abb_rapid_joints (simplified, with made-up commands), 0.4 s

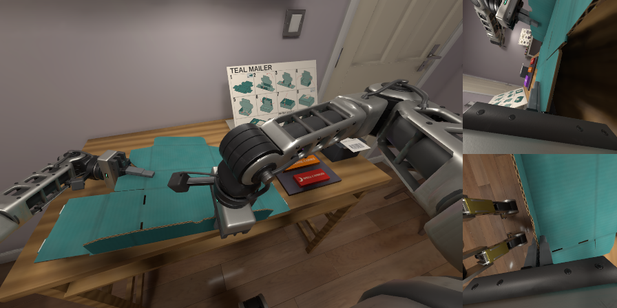R joints 88 35 -90 138 -102 80 14, 288 -48 95, 13 21 -97, 99 -2 12, 3. L joints 60 28 -66 42 -37 96 -7, 496 111 67, -34 -92 -18, -6 21 -98, 3. Torso joints 353. Base. Head -17 41. Camera 120 -25 434, 72 -22 -66, -29 -96 0
T_ROB_R: MoveAbsJ [87.5,35.2,-90.1,137.6,-102.3,80.2,13.9], v10, fine, tool0;
T_ROB_R: g_MoveTo 2.6;
T_ROB_L: MoveAbsJ [60.1,27.5,-65.6,42.4,-36.6,95.5,-7.2], v10, fine, tool0;
T_ROB_L: g_MoveTo 2.6;
Set_torso [353.1];
Set_base [0.0,0.0,0.0];
Set_head [-17.1,41.4];

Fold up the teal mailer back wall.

T_ROB_R: MoveAbsJ [87.5,34.6,-90.4,136.9,-102.2,80.4,13.7], v10, fine, tool0;
T_ROB_R: g_MoveTo 0.0;
T_ROB_L: MoveAbsJ [60.7,28.8,-64.9,45.9,-39.1,93.8,-13.8], v40, fine, tool0;
T_ROB_L: g_MoveTo 0.7;
Set_base [-0.1,0.0,0.0];
Set_head [-17.0,41.4];
